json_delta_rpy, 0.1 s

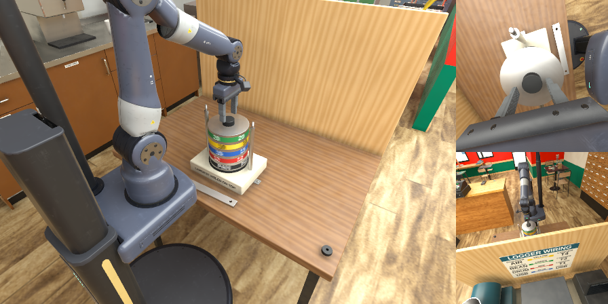R 393 -47 259, -1 0 -100, -100 -3 1, 58. Base. Camera -257 -542 758, 61 47 -63, 60 -80 -1

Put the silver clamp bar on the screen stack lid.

{"arm": {"position": {"x": -0.2, "y": -0.1, "z": 14.8}}}
